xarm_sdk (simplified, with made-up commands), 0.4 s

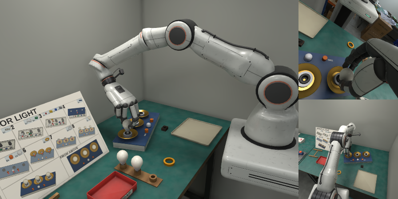R 632 -23 108, -1 -1 -100, -96 29 1, 35, tips 22 37 176, 34 93 178, 9 95 178, -14 61 80, -31 60 72. Base. Camera 151 775 594, 39 -84 -37, -91 -41 -1
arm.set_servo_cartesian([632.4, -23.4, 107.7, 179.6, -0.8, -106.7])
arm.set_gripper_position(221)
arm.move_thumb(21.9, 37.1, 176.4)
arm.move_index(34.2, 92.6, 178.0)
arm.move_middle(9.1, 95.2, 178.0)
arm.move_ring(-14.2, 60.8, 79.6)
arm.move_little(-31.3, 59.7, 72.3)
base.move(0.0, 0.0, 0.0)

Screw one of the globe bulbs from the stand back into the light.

arm.set_servo_cartesian([633.3, -24.1, 110.3, 179.7, -0.3, -96.9])
arm.set_gripper_position(257)
arm.move_thumb(22.0, 34.6, 176.5)
arm.move_index(34.3, 96.2, 178.2)
arm.move_middle(9.1, 98.7, 178.3)
arm.move_ring(-14.7, 60.6, 79.0)
arm.move_little(-30.8, 59.6, 72.3)
base.move(0.1, 0.0, 0.0)
